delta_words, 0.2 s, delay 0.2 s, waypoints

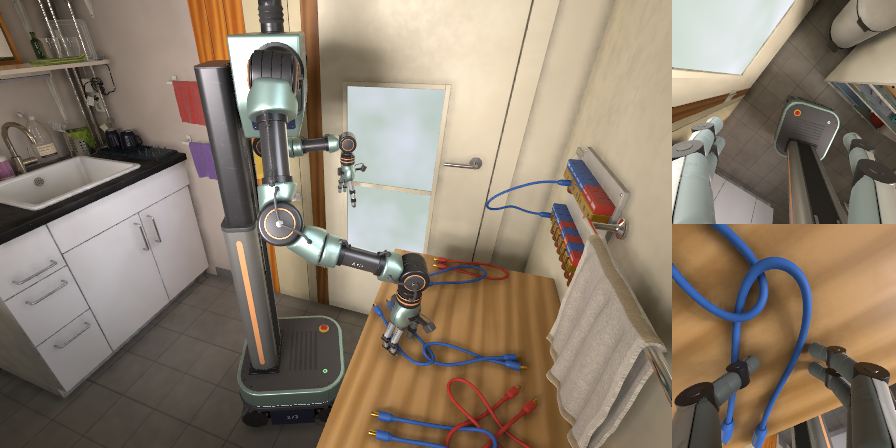R 161 724 614, -2 100 3, -76 0 -65, 54, tips 0 -36 146, 12 35 147, -12 35 147. L 39 630 1303, 0 100 0, 30 0 -96, 126, tips 0 75 145, 12 -74 147, -12 -74 147. Base. Camera 1523, -1 51 86, 100 2 0

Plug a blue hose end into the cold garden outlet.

R left 2 up 16 near 1 close 1t500500500i500500500m500500500 L near 1 ccw 1 B500500500
